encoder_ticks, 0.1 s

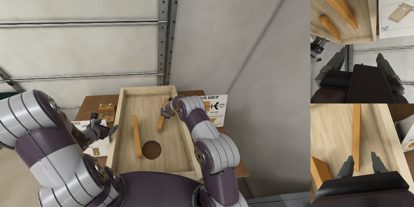R joints -20 44 31 70 128 -11 67, 598 -28 197, 49 2 -87, 4 -100 0, 52. L joints 46 -5 39 134 123 45 0, 370 320 348, 79 -4 -62, 19 97 17, 94. Torso joints 811. Base. Camera 21 9 927, 68 6 -73, 9 -100 0
1821,2551,2397,2849,3501,1925,2812,52,2573,1993,2490,3576,3444,2560,2044,94,811,0,0,2048

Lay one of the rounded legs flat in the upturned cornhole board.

1778,2664,2544,2505,3256,1818,3120,52,2574,1993,2495,3573,3444,2562,2042,94,812,0,0,2048
